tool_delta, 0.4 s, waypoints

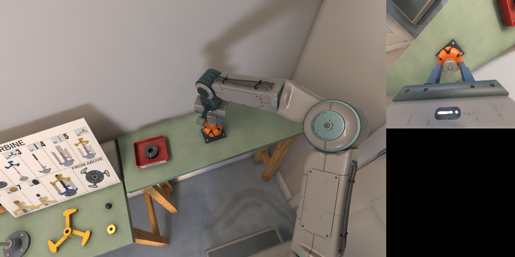R -14 797 445, -1 100 1, -95 -2 30, 44. Base. Camera 907, -10 88 46, 99 11 0

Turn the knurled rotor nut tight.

R501500500500500489456 B500500500
